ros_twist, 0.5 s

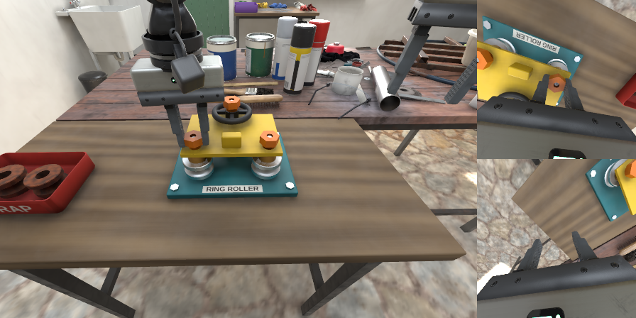R 387 -258 987, 0 0 -100, 43 90 0, 60. L 390 77 900, 0 0 -100, -13 99 0, 29. Base. Head 0 43. Camera 123 0 1100, 73 0 -68, 0 -100 0

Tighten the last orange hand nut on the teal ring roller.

right_twist: {linear: {x: 0.000, y: 0.000, z: 0.000}, angular: {x: 0.00, y: 0.00, z: 0.00}}
right_gripper: {position: 0.060}
left_twist: {linear: {x: 0.000, y: 0.000, z: -0.001}, angular: {x: 0.00, y: 0.00, z: -2.01}}
left_gripper: {position: 0.000}
cmd_vel: {linear: {x: 0.000, y: 0.000}, angular: {z: 0.000}}
head: {pan: 0.00, tilt: 0.00}
